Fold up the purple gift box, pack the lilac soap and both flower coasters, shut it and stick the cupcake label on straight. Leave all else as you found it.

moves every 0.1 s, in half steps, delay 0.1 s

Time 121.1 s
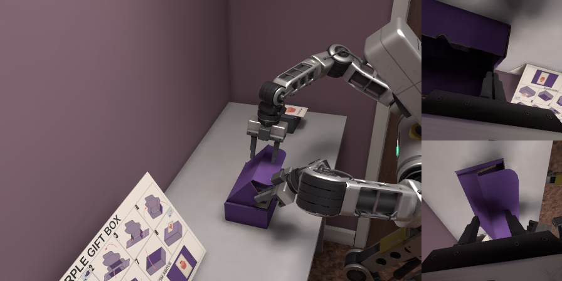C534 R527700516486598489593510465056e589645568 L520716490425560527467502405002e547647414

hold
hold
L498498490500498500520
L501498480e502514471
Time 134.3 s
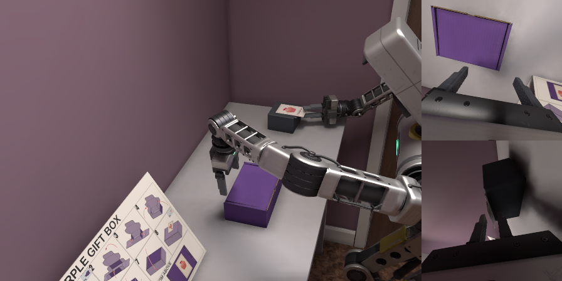C534 R576724627400500495500600500024e679676606 L501706498505599513465514408100e542651434

hold
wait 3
R502500499
hold
hold
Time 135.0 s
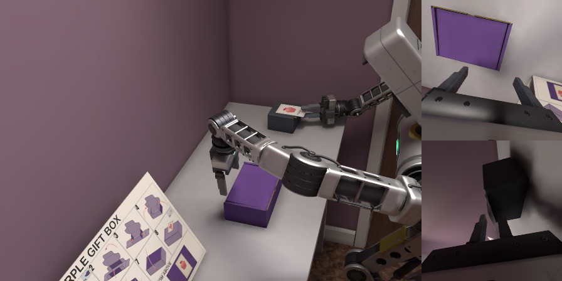C534 R575724627400500495500600500024e679677606 L501706498505599513465514408100e542651434

hold
R500500500500500500493
hold
hold
R500500500500500500493
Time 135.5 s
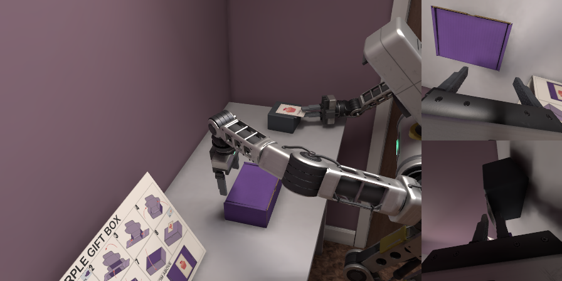C534 R575724626400500495500600500017e679677606 L501706498505599513465514408100e542651434

hold
R500500500500500500497
hold
R500500500500500500497
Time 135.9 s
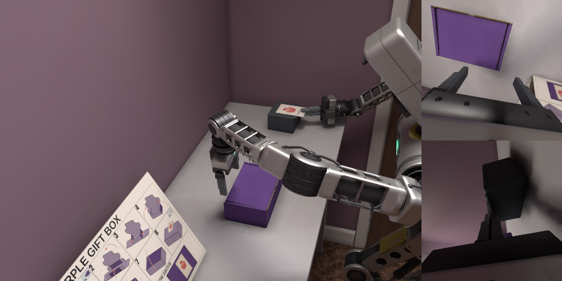C534 R575724626400500495500600500003e679677606 L501706498505599513465514408100e542651434

R498492501
R494476502
R493460503
R491454504
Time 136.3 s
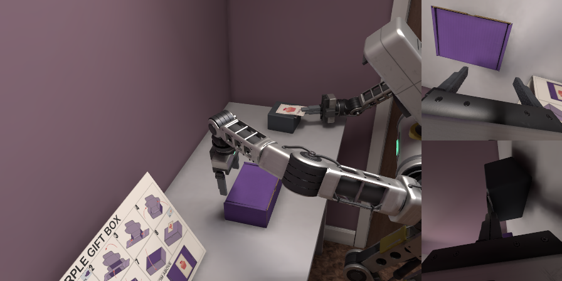C534 R575722627400500495500600500000e680676606 L501705499505599513465514408100e542651434

R490446497
R487432484e529494486
R478442455499498498500
R466470419498498494500
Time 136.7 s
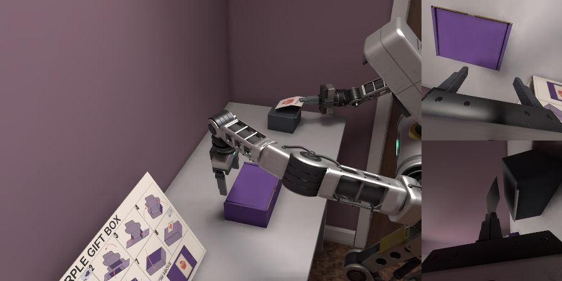C534 R572710625400500495500600500000e685674603 L501705499505599513465514408100e542651434

R461494401497498493500
R464500404498498494500
R465500413499498496500
R470500424498498494500e483524507
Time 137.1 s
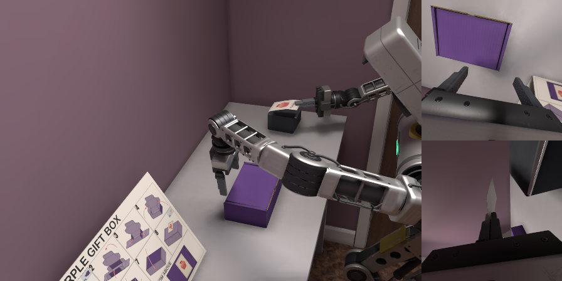C534 R565706606400504493505600498000e686676603 L501706498505599513465514408100e542651434

R474502433e484520508
R478500438499498496500e475510512
R476500439499498496500e466498518
R471502427499498496500
